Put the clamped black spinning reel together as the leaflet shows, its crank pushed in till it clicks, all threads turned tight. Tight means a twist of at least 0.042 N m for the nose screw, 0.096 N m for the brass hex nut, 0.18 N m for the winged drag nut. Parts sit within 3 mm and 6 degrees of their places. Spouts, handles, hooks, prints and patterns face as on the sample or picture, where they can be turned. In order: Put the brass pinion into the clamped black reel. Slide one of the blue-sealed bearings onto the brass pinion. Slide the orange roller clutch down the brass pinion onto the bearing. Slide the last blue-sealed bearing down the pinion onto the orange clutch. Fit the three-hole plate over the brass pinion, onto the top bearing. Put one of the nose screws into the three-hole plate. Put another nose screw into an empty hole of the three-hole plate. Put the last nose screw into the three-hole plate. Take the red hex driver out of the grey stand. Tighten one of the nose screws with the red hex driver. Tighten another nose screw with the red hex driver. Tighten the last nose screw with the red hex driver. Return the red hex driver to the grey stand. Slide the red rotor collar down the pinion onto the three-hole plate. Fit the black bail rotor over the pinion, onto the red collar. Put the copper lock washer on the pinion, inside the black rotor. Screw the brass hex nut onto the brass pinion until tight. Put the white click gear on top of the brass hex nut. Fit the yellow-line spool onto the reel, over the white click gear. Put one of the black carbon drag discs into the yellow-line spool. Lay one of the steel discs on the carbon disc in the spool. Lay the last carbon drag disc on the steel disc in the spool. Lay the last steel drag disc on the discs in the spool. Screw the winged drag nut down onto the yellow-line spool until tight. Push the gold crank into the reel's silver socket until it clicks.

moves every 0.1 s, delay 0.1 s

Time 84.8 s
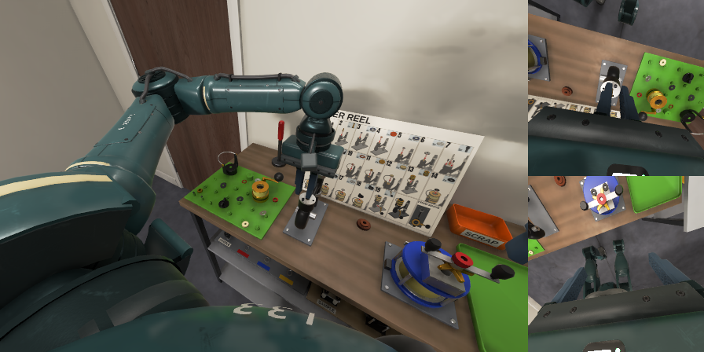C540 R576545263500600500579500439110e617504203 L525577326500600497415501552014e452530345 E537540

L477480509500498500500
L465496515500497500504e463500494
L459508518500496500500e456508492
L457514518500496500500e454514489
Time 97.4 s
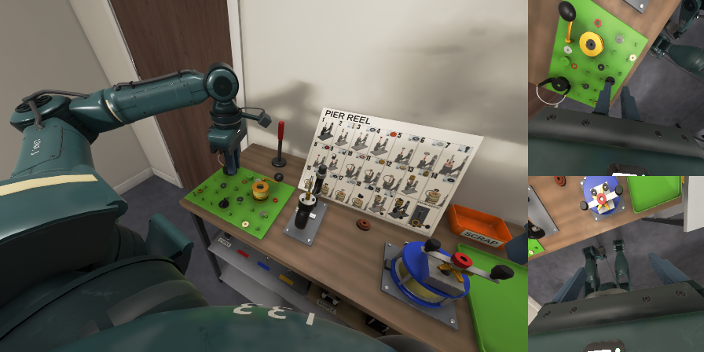C540 R576546263500600500579500439110e617504202 L480580349501600499472500404018e410537329 E537540

L460526516
L460525517
L459525517
L460525516
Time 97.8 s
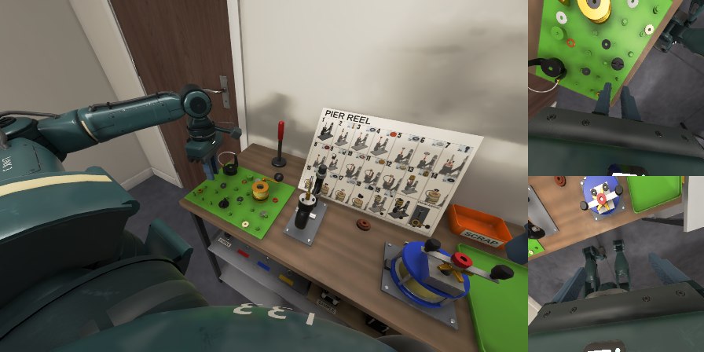C540 R576546263500600500579500439110e617504202 L462591357501600499472500404018e399542318 E537540

L461525516
L461525516
L468524513e494505489
L480521509
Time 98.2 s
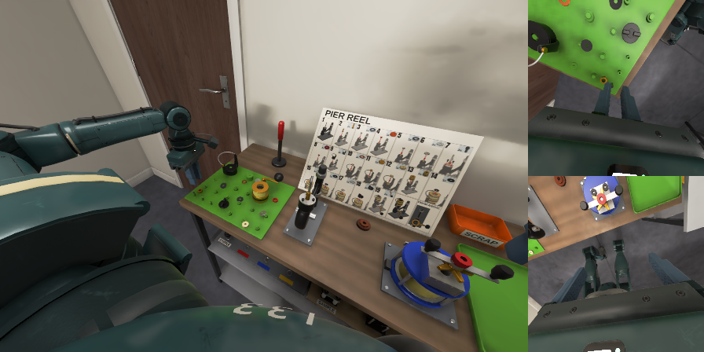C540 R576545263500600500579500439110e617504202 L444603364500600499472499404018e393543310 E537540

L491514504
L497507501
hold
hold
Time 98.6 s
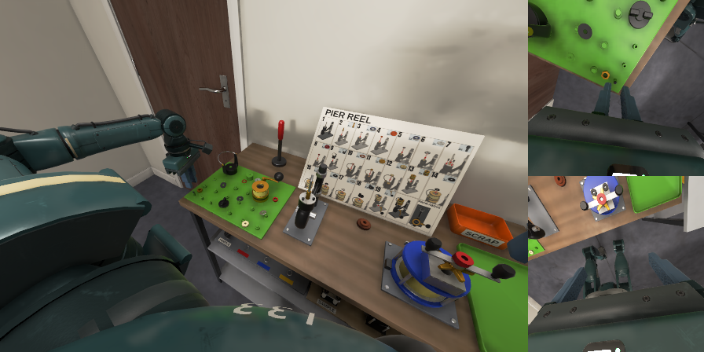C540 R576545263500600500579500439110e617504202 L441607366500600499472500404018e392544309 E537540

L500499500
hold
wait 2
L500509500500501500500
L501518500
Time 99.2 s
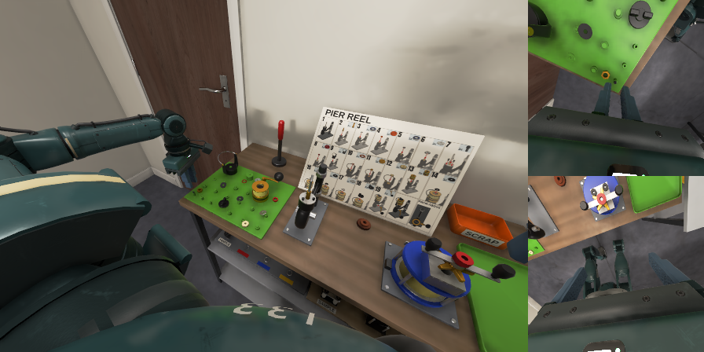C540 R576545263500600500579500439110e617504202 L441607366500600500472500404018e392544309 E537540

L501520500
L500518500
L500514500
L500510500
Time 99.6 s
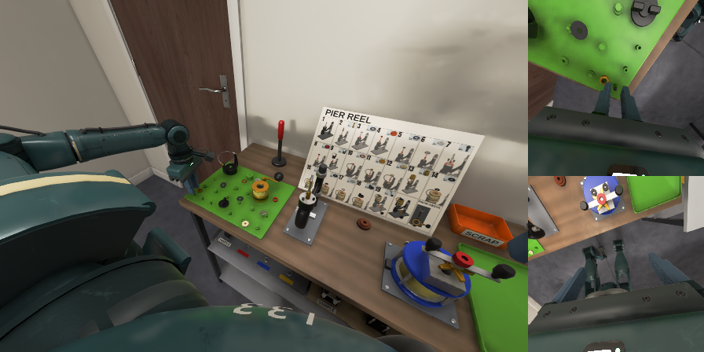C540 R576545263500600500579500439110e617504202 L441615366500600500471500404018e393543310 E537540

hold
hold
hold
L500500500500500500482
hold
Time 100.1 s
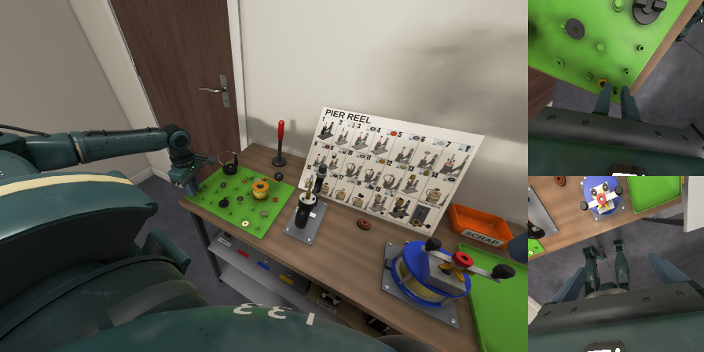C540 R576545263500600500579500439110e617504202 L441618366500600500471500404018e393543311 E537540

hold
hold
hold
hold
hold
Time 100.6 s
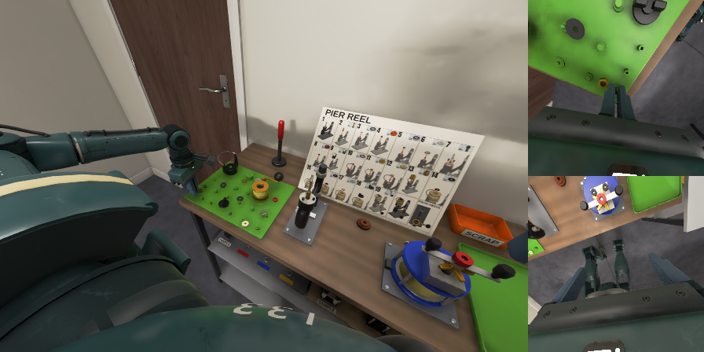C540 R576545263500600500579500439110e617504202 L441618366500600500471500404006e393543311 E537540

hold
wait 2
L500494500
L500488500
L500484500
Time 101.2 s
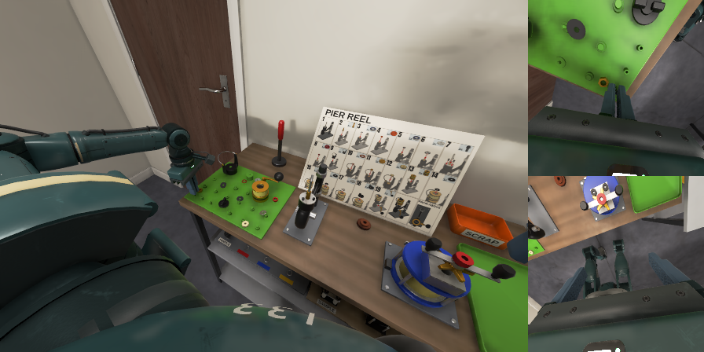C540 R576545263500600500579500439110e617504202 L441616366500600500471500404005e393543310 E537540

L500484500
L501490500
hold
L500500500
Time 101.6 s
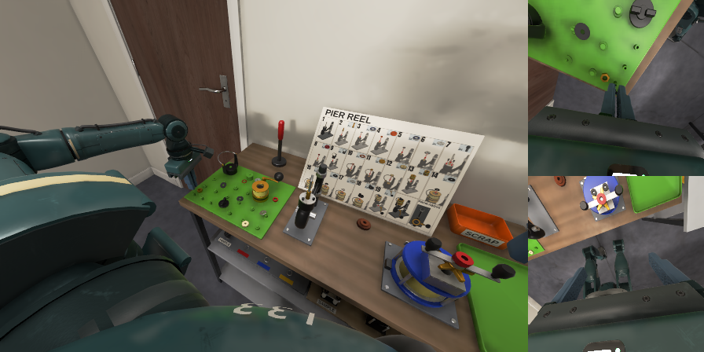C540 R576545263500600500579500439110e617504202 L441611366500600500471500404005e393543309 E537540

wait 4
L511494496500493500500
L524487492500484500500
L534481489500478500500
L539478487499473500500
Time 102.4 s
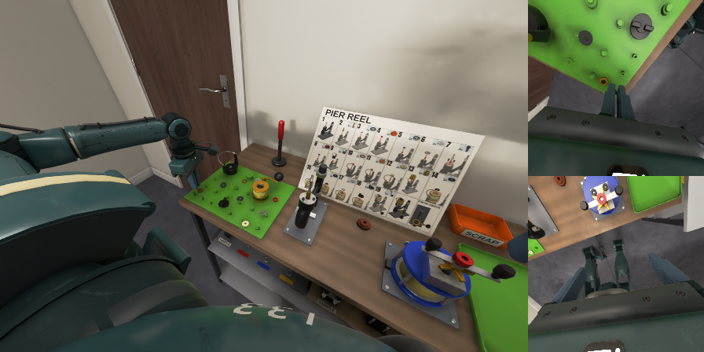C540 R576545263500600500579500439110e617504202 L446608364500600500482500402005e393543311 E537540

L541477486499471500500
L542477485500471500500
L542478485500472500500e519493522
L542478486500471500500e522490523
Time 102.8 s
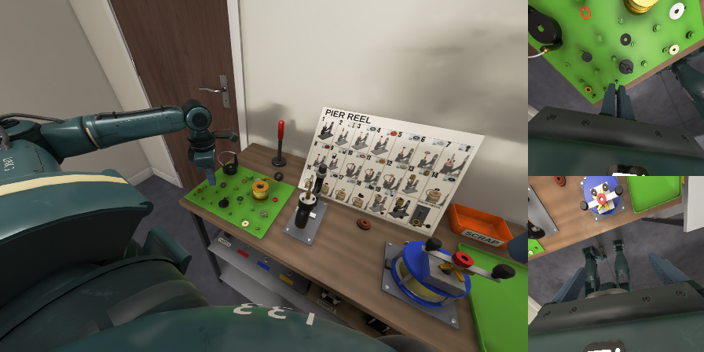C540 R576545263500600500579500439110e617504202 L464598358500600500524500403005e399542319 E537540

Re500498500 L542477486500471499500e524488524
L541477485499471500500e526488523
L541477486499471500500e530487523
L542477486500471500500e533484522
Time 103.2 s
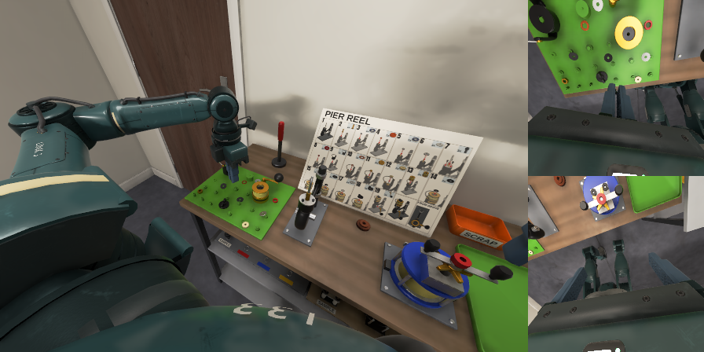C540 R576546263500600500579500439110e617504202 L482589351500600500563500422005e410538329 E537540

L542477486500471499500
L542477485500471499500
L541478485500471500500
L541478486500471500500
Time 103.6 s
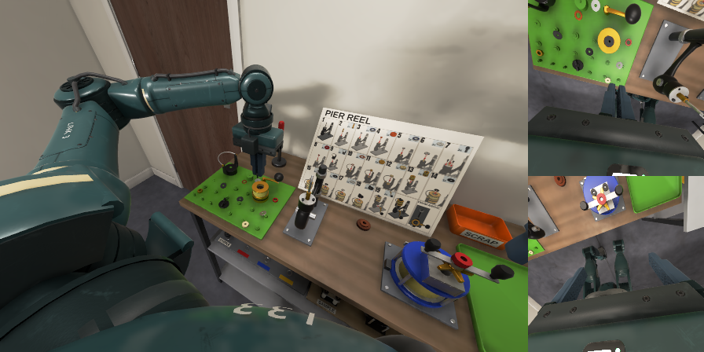C540 R576545263500600500579500439110e617504202 L500578345500600500590500456005e426530338 E537540

L542478486500471499500
L542481485500472499500
L538493486500477500500e538485504
L532507489500483500500e531491502
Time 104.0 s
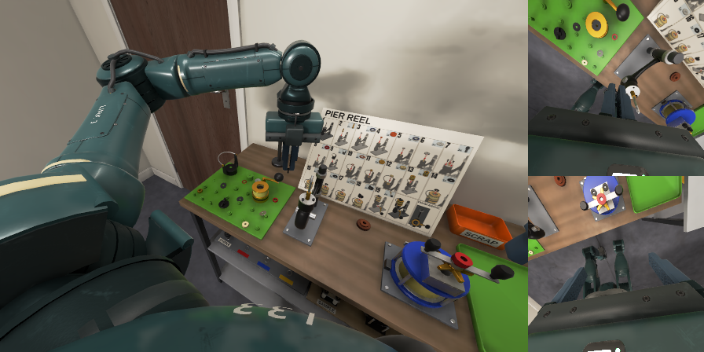C540 R576546263500600500579500439110e617504202 L519569338499600500600501499005e445523342 E537540

L521521493500490499500
L511529497
L504527499
L500522500
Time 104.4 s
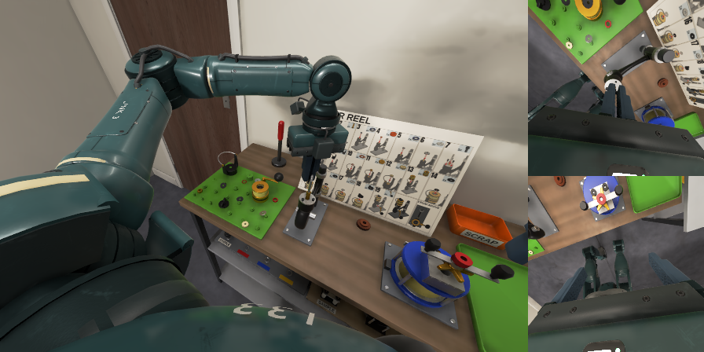C540 R576545263500600500579500439110e617504202 L529576334499600500599501515005e454523344 E537540

L499512500
hold
L500500500
hold
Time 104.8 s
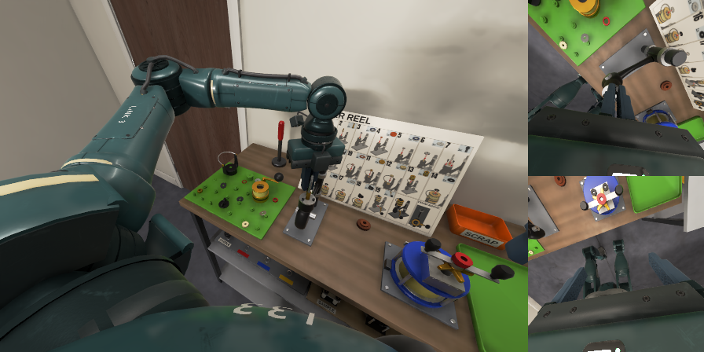C540 R576545263500600500579500439110e617504202 L529582334500600500599500515005e454525344 E537540

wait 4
L500501500
L500503500
L500504500
L500505500
L500505500
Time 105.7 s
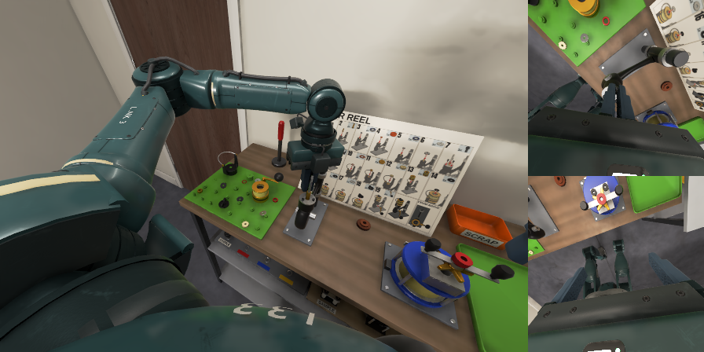C540 R576545263500600500579500439110e617504202 L529583334500600500599500515005e454526344 E537540

L500505500
L500504500
L500503500
L500502500
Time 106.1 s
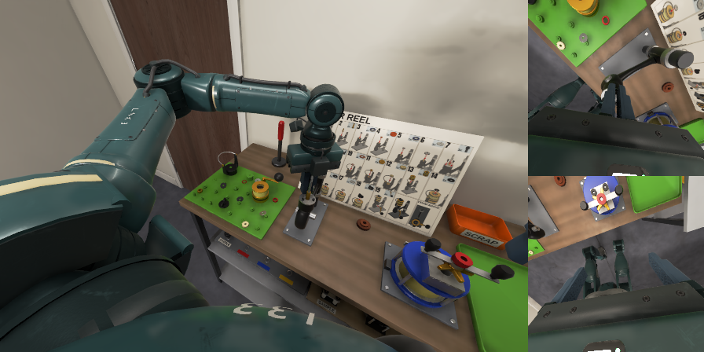C540 R576545263500600500579500439110e617504202 L529586334500600500599500515005e455527345 E537540

hold
hold
L500501500500500500510
hold
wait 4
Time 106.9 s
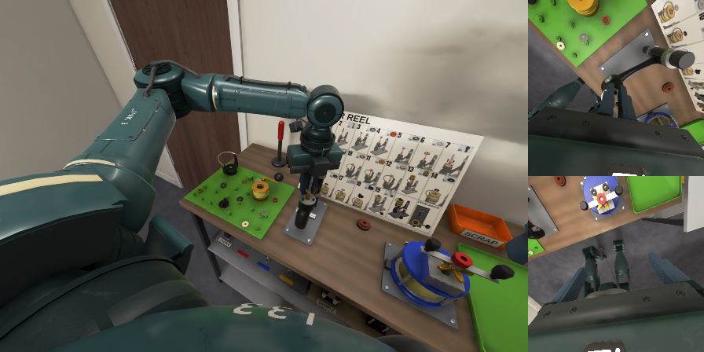C540 R576545263500600500579500439110e617504202 L529586334500600500599500515013e455527345 E537540

hold
hold
L500492500
L500479500
L500467500
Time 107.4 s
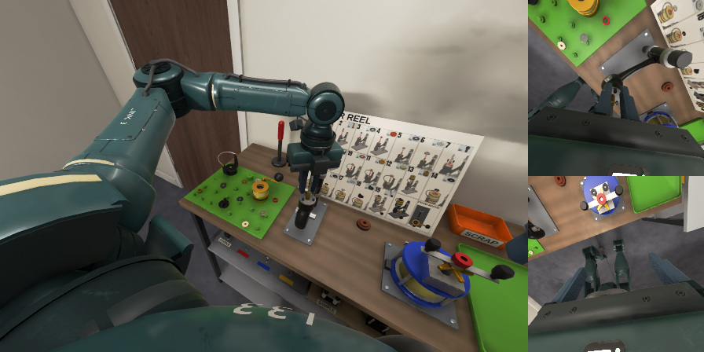C540 R576545263500600500579500439110e617504202 L529583334500600500599500515015e455527344 E537540

L500459500e499482496
L495462505499507500500e495485496
L486473514499519500500e487493497
L478485522500531500522e480501498
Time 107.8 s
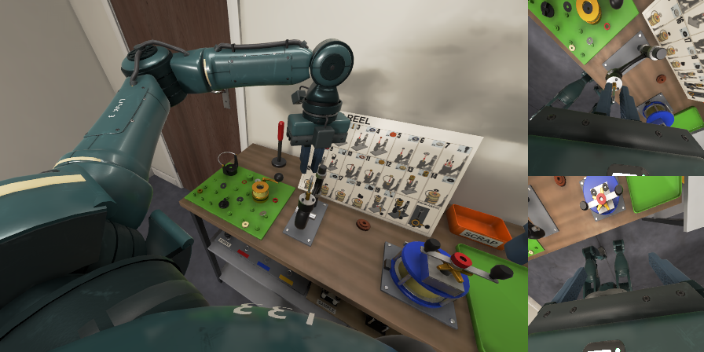C540 R576546263500600500579500439110e617504203 L527568336500600500600500507015e453521343 E537540

L475494526500538500500
L474499527500541500500
L474501527501543501500
L474500527501543500500
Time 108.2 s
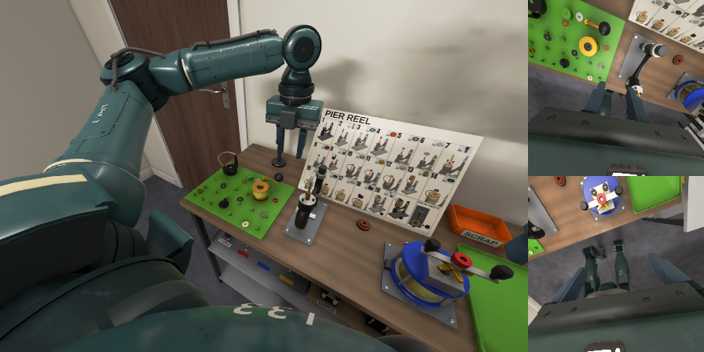C540 R576546263500600500579500439110e617504202 L516565347500600500587500451037e444523342 E537540

L473500527500543500500e481506496
L473500527500543500500
L474500527501543501500
L474500527501543501500
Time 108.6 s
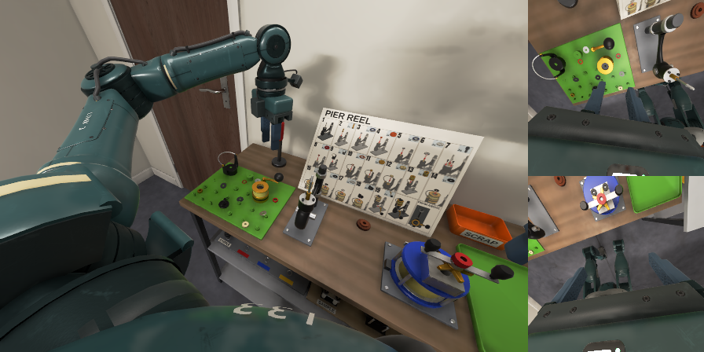C540 R576546263500600500579500439110e617504202 L505565360500600500540500408037e435527341 E537540

L474500527500543500500
L476500524500540500500
L480500521500534500500e493499497
L486500514500523500500e494498497
